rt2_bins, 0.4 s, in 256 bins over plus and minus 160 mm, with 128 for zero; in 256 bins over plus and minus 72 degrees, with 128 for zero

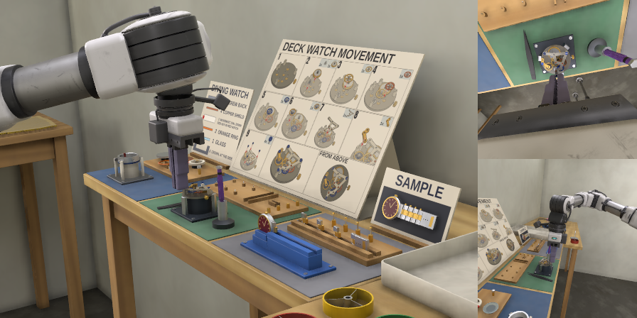R 623 183 905, 0 0 -100, 28 -96 0, 3. Base. Camera 369 -1132 1281, 26 93 -25, 96 -28 -5

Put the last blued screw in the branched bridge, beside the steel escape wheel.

0 128 128 126 128 128 128 224 128 128 128
